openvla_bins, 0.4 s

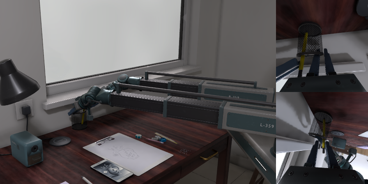R -265 73 1522, -80 53 -28, 54 42 -73, 23. L -340 108 1512, -58 39 72, -71 18 -68, 13. Camera 608, 1 -96 -27

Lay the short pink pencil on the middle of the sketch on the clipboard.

183 130 152 131 130 121 73 128 127 128 129 127 129 67
